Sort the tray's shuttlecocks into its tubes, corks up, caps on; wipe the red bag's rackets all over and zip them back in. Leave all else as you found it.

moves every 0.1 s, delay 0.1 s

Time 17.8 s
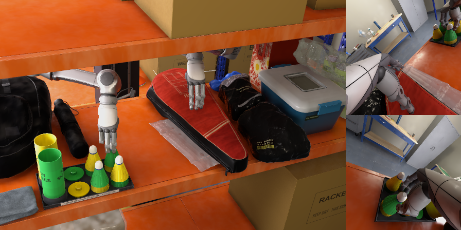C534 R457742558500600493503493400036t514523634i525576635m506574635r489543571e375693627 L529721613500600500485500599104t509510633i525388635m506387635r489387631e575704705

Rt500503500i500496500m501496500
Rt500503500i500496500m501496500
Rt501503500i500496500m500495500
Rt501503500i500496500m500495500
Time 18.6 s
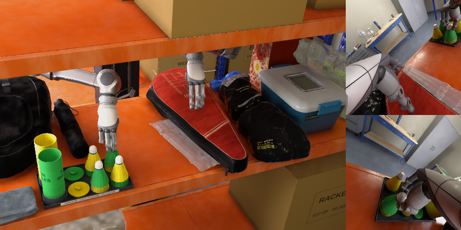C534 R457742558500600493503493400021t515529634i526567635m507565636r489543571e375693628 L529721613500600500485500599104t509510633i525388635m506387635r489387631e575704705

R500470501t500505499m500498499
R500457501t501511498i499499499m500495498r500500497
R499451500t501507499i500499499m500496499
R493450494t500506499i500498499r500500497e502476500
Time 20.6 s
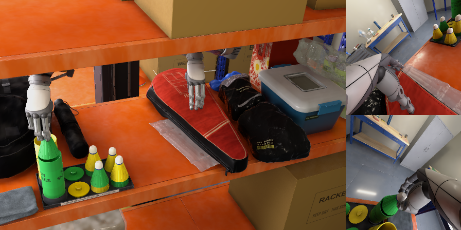C534 R412701517500600493503493400019t515530634i525566636m506564635r489547560e379676626 L529721613500600500485500599104t509510633i525388635m506387635r489387631e575703705

Rt500507498m500496498
Rt500507499i500497499
Rt500507499
Rt500508499m500497499
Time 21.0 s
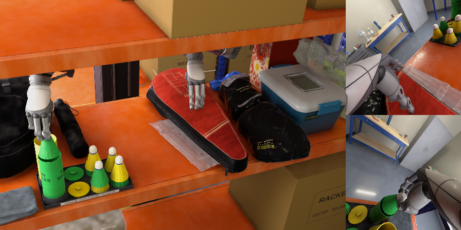C534 R412701517500600493503493400019t515530634i526566635m507564635r489547560e379676626 L529721613500600500485500599104t509510633i525388635m506387635r489387631e575703705

R501498504t500508498
Rt500508498
Rt500508498i499497499
R500498502t500507498
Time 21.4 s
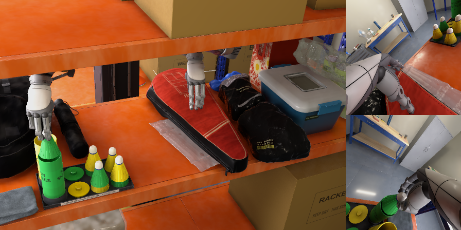C534 R413701517500600493503493400019t515530634i526566635m507564635r489547560e379676626 L529721613500600500485500599104t509510633i525388635m506387635r489387631e575703705

Rt500507498
R500501502t500507498e505497497
R500505501t500508498e503501500
R500509501t500508498
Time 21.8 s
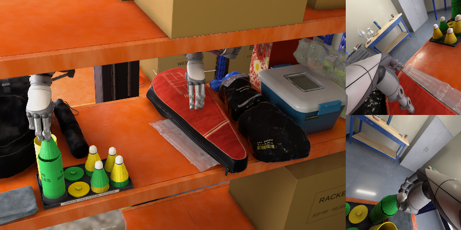C534 R412701517500600493503493400019t515530634i526567635m507564635r489547560e379676627 L529721613500600500485500599104t509510633i525388635m506387635r489387631e575703705

R500513502t500507498
R500518502t500507498
R500524502t500507498
R500526502t500507498
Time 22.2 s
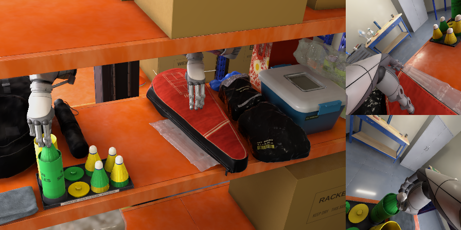C534 R412708517500600493503493400019t515530634i526567635m507564635r489547560e377678627 L529721613500600500485500599104t509510633i525388635m506387635r489387631e575703705

R500521502t500507498
R501513502t500507499
R501505502t500507499
Rt500507499
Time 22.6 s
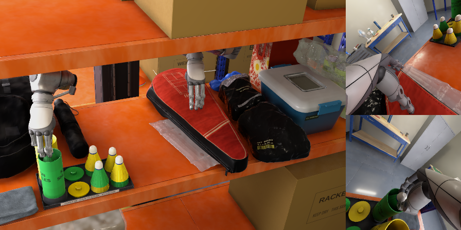C534 R412717517500600493503493400020t515530634i526567635m507564635r489547560e376682627 L529721613500600500485500599104t509510633i525388635m506387635r489387631e575703705

R500498503t500508498
Rt500508498
Rt500508498
Rt500507498m500496498
Rt500506499i499497499m500497499
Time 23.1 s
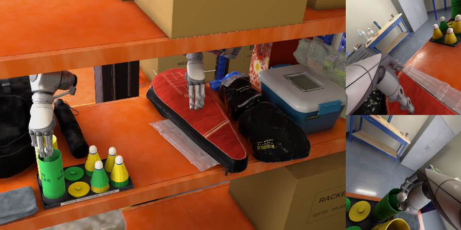C534 R412717517500600493503493400019t515530634i526567635m507564635r489547560e375683627 L529721613500600500485500599104t509510633i525388635m506387635r489387631e575703705

Rt500502500i500499500m500499500
Rt500500501i500501500m500501500
Rt500500499
Rt500500499i500501500m500501500
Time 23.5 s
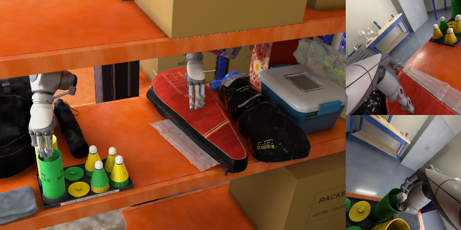C534 R412717517500600493503493400021t515529634i526567635m507565636r489547560e375683627 L529721613500600500485500599104t509510633i525388635m506387635r489387631e575703705

Rt500499499i500501500m500501500
Rt500497500i500503500m500503500
Rt499494500i500507500m500508500r500499503
Rt499491500i500510500m500513500r500499505
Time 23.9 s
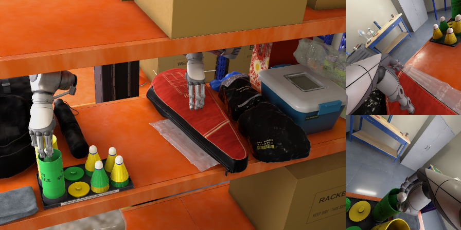C534 R412717517500600493503493400024t515528633i526569635m507567635r489547560e375683627 L529721613500600500485500599104t509510633i525388635m506387635r489387631e575703705

Rt498490500i500512500m500514500r500499506
Ri500509500m500510500r500499506
Rt500497501r500499505
Rt500501501r500498504
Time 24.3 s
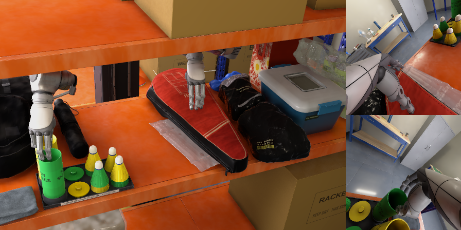C534 R412717517500600493503493400049t513517634i526582635m507582636r489545567e375683627 L529721613500600500485500599104t509510633i525388635m506387635r489387631e575703705

Rt500502500
hold
Rr500500501
R500497502
R501489502
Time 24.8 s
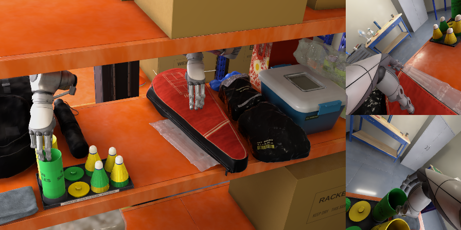C534 R412717517500600493503493400049t513518634i526584635m507583636r489543571e375683627 L529721613500600500485500599104t509510633i525388635m506387635r489387631e575703705

R503479503
R513480508
R525488514
R537495518e510499496
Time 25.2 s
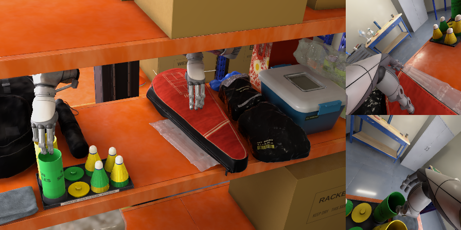C534 R416711519500600493502493400049t513518634i526584635m507583636r489544572e376680627 L529721613500600500485500599104t509510633i525388635m506387635r489387631e575703705

R544499521e513500495
R548504524e514504495
R548509524e518508493
R543512522
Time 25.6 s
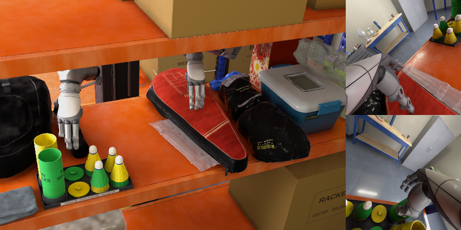C534 R435712526500600492502492400049t513518634i526584635m507583636r489544572e379681626 L529721613500600500485500599104t509510633i525388635m506387635r489387631e575703705

R537517519
R534521517501499499500
R532524516
R531526516
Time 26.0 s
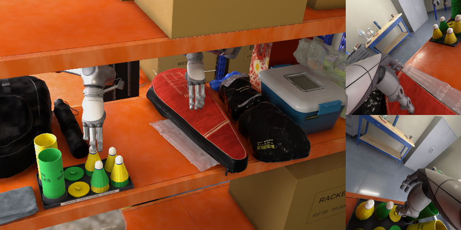C534 R451720533500600493503493400049t513518634i526584635m507583636r489544572e384685624 L529721613500600500485500599104t509510633i525388635m506387635r489387631e575703705

R531526516500500500500
R525521514
R519515511e515508496
R511508507e509502498
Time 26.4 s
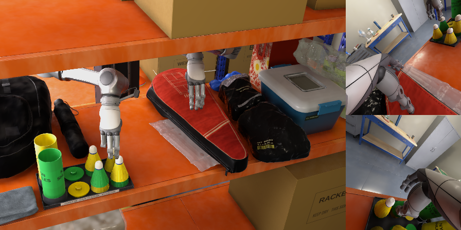C534 R463730538500600493503493400049t513518634i526584635m507583636r489544572e390691622 L529721613500600500485500599104t509510633i525388635m506387635r489387631e575703705

Re506502499
hold
hold
hold
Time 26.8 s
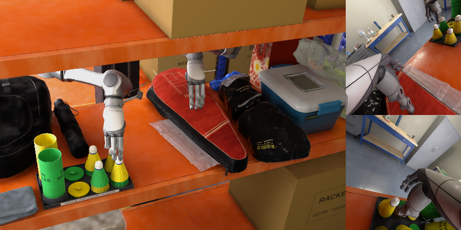C534 R465732539501600493503493400049t513518634i526584635m507583636r489544572e391692622 L529721613500600500485500599104t509510633i525388635m506387635r489387631e575703705

hold
R501509502t500503500i500497500m500496500
R501520503t501504500i500495500m500495500
R501524504t501504500i500495500m500495500
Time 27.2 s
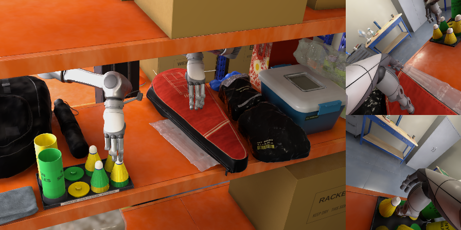C534 R465735539500600493503493400046t513519634i526582635m507581636r489544572e391692622 L529721613500600500485500599104t509510633i525388635m506387635r489387631e575703705

R501520503t501504500i500495500m500495500
R501511503i500495500m500495500
Rt500503500i500495500m500495500
Rt501503500i500495500m500494500
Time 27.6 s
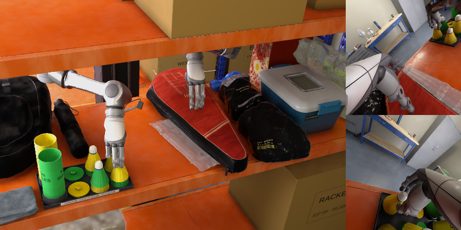C534 R465742539501600493503493400035t514524634i526575635m507575636r489544572e391697622 L529721613500600500485500599104t509510633i525388635m506387635r489387631e575703705

Rt501503500i500495500m500494500
Rt501504500i500495500m500494500
Ri500495500m500494500
Rt501504500i500495500m500494500
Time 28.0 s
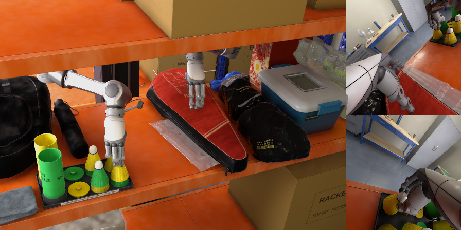C534 R465742539501600493503493400025t515528634i526569635m507568636r489544572e391697622 L529721613500600500485500599104t509510633i525388635m506387635r489387631e575703705

Rt501504500i500495500m500494499
Rt500499500i500495500m500499499
R500497501t500502500i500499500m500498499
R500485501t501508499i499498499m500496499r500500498
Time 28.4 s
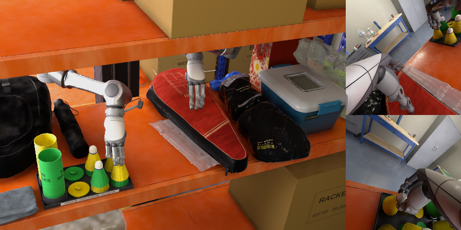C534 R465742539501600493503493400021t515527634i526565636m507564635r489544572e391697622 L529721613500600500485500599104t509510633i525388635m506387635r489387631e575703705

R500470502t501513497i499497498m500495498r500500497
R500457502t501510498i499497499r500500497e505478497
R498452502t501508498r500500497
R490450501t501508498i499496499m499495498r500500497
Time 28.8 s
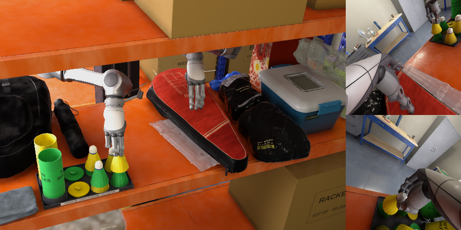C534 R465729539501600493503493400019t515530634i526566635m507564636r489544568e391692622 L529721613500600500485500599104t509510633i525388635m506387635r489387631e575703705

R479452500t501508498r500500497
R464461499
R454470498t501508498r500501497
R449475497
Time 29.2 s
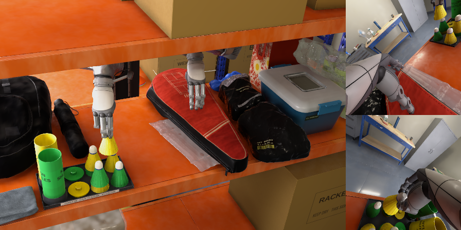C534 R454711539501600493503493400019t515529634i525565636m507564635r489544565e386683623 L529721613500600500485500599104t509510633i525388635m506387635r489387631e575704705

R448477497e470484512
R448479497t500509498r500501497
R449480498t500510497
R454487498t500510497m500495498
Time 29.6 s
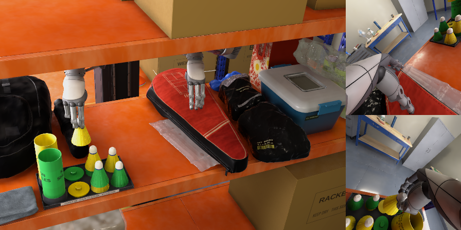C534 R432702538501600493503493400019t515529634i525565635m506564635r489545562e372676630 L529721613500600500485500599104t509510633i525388635m506387635r489387631e575703705

R458493498t500511497i499495498m500494498r499501499
R461498498t500511498
R462500498t500511498
R467501499t500510498m500495498
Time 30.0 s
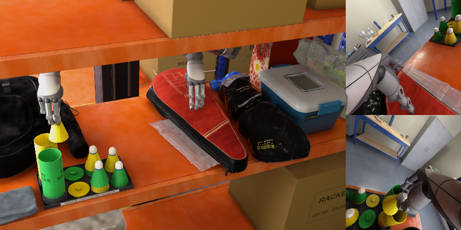C534 R414700537501600493503493400019t515530634i525565635m507564636r489546560e362673636 L529721613500600500485500599104t509510633i525388635m506387635r489387631e575703705

R473501500t500508498i500497499m500496498
R485500501t500508498
Rt500508498
Rt500509498
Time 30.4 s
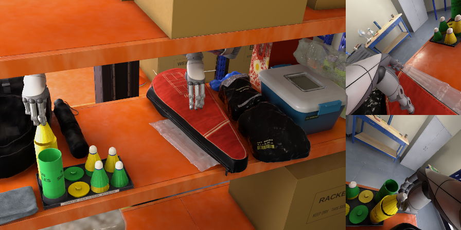C534 R404701537501600493503493400019t515529634i526565635m507564636r488546560e356672640 L528721613500600500485500599104t509510633i525388635m506387635r489387631e575703705

Rt500509498
R501499502t500508498
R501505502t500508498
R501513502t500508498
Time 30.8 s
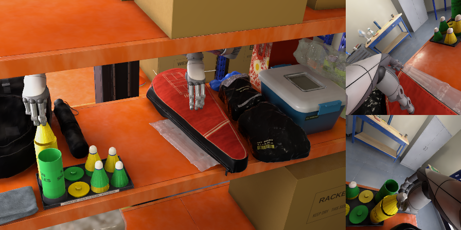C534 R404701537501600493503493400019t515529634i526565635m507564636r488546560e356672640 L529721613500600500485500599104t509510633i525388635m506387635r489387631e575703705

R501522501t500508498
R500528502t500508498
R501529502t500509498
R500525502t500509498
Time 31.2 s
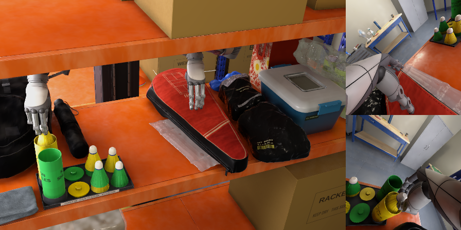C534 R405712537500600493503493400019t515529634i526565635m507564636r488546560e355675641 L529721613500600500485500599104t509510633i525388635m506387635r489387631e575703705

R500515502t500508498
Rt500508498
Rt499508498
Rt499509498
Rt499509498
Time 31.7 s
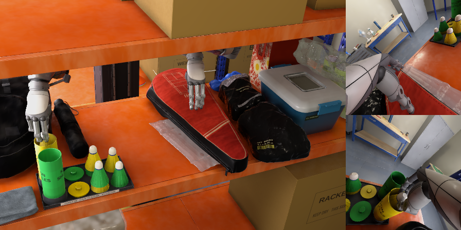C534 R405717537501600493503493400019t515529634i526565635m507564636r488546560e354677641 L529721613500600500485500599104t509510633i525388635m506387635r489387631e575703705

Rt499509498
Rt499508498
Rt499508498
Rt499509498
Rt499509498
Rt499509498
Rt499509498
Rt500504499i500498499m500498499
Rt500499500i500499500m500499500
Ri500501500m500501500
hold
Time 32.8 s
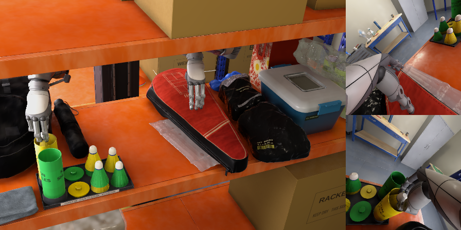C534 R405717537501600493503493400020t515529634i526565635m507564636r488546560e354677641 L529721613500600500485500599104t509510633i525388635m506387635r489387631e575703705

Rt500499500i500502500m500501500
Ri500502500m500502500
Rt499495500i500505500m500506500r500500501
Rt499493500i500510500m500512500r500498505
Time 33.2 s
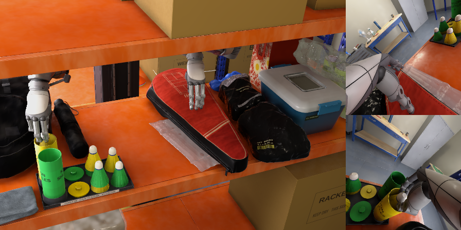C534 R405717537501600493503493400023t515527634i526567635m507566636r488546560e354677641 L529721613500600500485500599104t509510633i525388635m506387635r489387631e575703705

Rt498491500i500512500m500514500r501497507
Rt499491500i500512500m500512499r501497507
Rt499495500r501499506
Rt500498500m500503500r500500504
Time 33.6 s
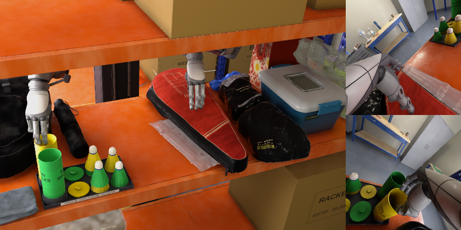C534 R405717537501600493503493400046t513518634i526580635m507581636r489543567e354677641 L529721613500600500485500599104t509510633i525388635m506387635r489387631e575703705

hold
hold
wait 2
R500493502e504497497
R501482502
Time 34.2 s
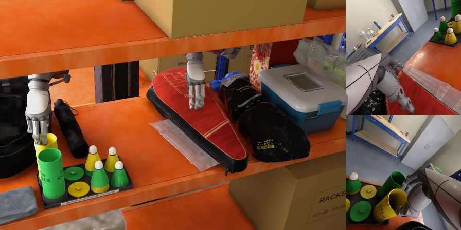C534 R405717537501600493503493400051t513516634i526584635m507584635r489543571e354677641 L529721613500600500485500599104t509510633i525388635m506387635r489387631e575703705

R507478505t500501500
R517484510
R529492515t500502500
R540497519t500501500
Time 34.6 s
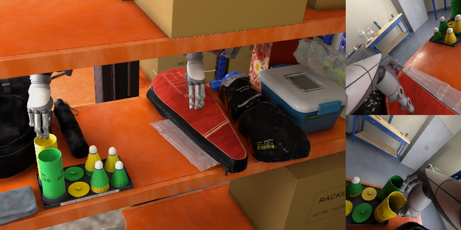C534 R408711538501600493503493400051t513517634i526584635m507584635r489543571e355675640 L529721613500600500485500599104t509510633i525388635m506387635r489387631e575703705

R546502522
R546506522
R541513520e519509487
R533521517
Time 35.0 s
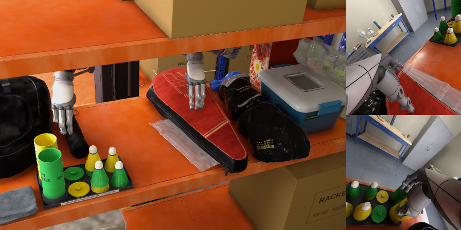C534 R426712545500600493503493400050t513518634i526584635m507584635r489543571e360677636 L529721613500600500485500599104t509510633i525388635m506387635r489387631e575703705

R525529513
R518535510
R513533508500500500500
R509526506
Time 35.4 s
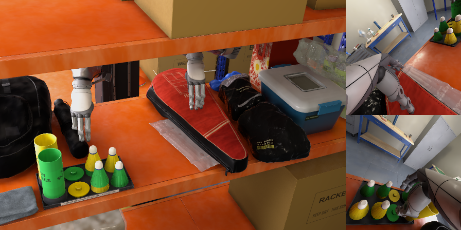C534 R438724550500600493503493400050t513518634i526584635m507584635r489543571e364683633 L529721613500600500485500599104t509510633i525388635m506387635r489387631e575703705

R506516504
R503507503
hold
hold
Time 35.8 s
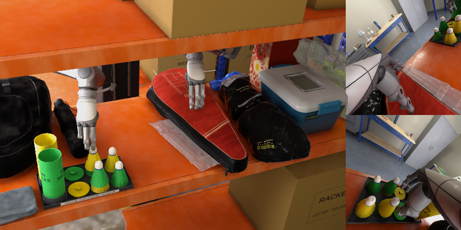C534 R440732551500600493503493400050t513518634i526584635m507584635r489543571e365687632 L529721613500600500485500599104t509510633i525388635m506387635r489387631e575703705

hold
R500509502t501503500i500497500m500496500
R501519503t501505500i500495500m500495500
R501524503m500495500
R501520502t501504500i500495500m500495500
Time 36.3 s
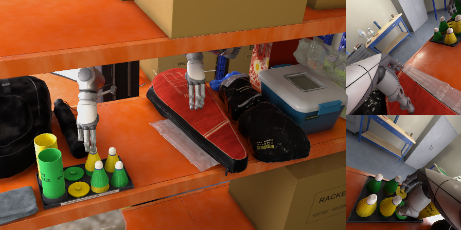C534 R441736552500600493503493400045t514520634i526581635m507580635r489543571e365689632 L529721613500600500485500599104t509510633i525388635m506387635r489387631e575703705

R501511502t501504500i500496500m500495500
R501502502i500496500m500495500
Rt501504500i500496500m500495500
Rt501504500i500496500m500495500
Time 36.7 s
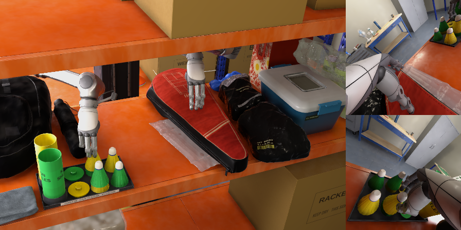C534 R441742552500600493503493400034t514525634i526576635m507574636r489543571e365691632 L529721613500600500485500599104t509510633i525388635m506387635r489387631e575703705

Ri500496500m500494500
Rt501504500i500496500m500494500
Rt501504500i500496500m500494500
Ri500496500m500494499
